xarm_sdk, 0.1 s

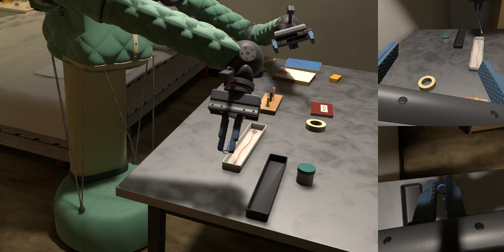R 1029 -151 149, 41 -48 -78, -75 -66 1, 14. L 658 405 222, 80 -60 -7, -59 -73 -34, 110. Camera 1726 -719 618, -75 50 -43, 54 84 4
right.set_servo_cartesian([1029.5, -151.2, 148.6, 179.2, -38.8, -48.3])
right.set_gripper_position(104)
left.set_servo_cartesian([657.8, 405.4, 222.1, -101.8, -69.6, -116.0])
left.set_gripper_position(850)

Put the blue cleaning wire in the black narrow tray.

right.set_servo_cartesian([1068.6, -128.6, 142.8, 179.5, -39.2, -50.4])
right.set_gripper_position(0)
left.set_servo_cartesian([657.3, 405.9, 222.1, -101.6, -69.6, -116.2])
